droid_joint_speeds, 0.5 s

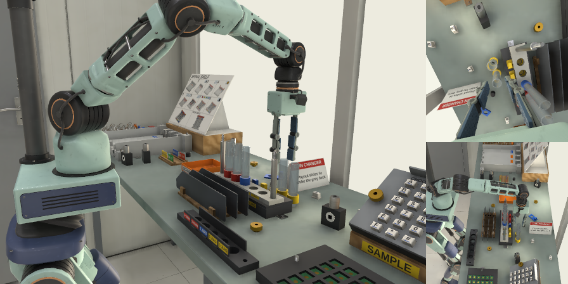R joints 50 48 61 86 -43 72 -78, 567 -117 141, 0 1 -100, -100 -8 0, 44. Torso joints 355. Base. Camera -27 -887 383, 42 88 -21, 90 -43 0

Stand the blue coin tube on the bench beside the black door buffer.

[0.19, -0.27, 0.19, 0.21, 0.17, 0.06, 0.03, 0.68, 0.001, 0.000, 0.000, 0.000]
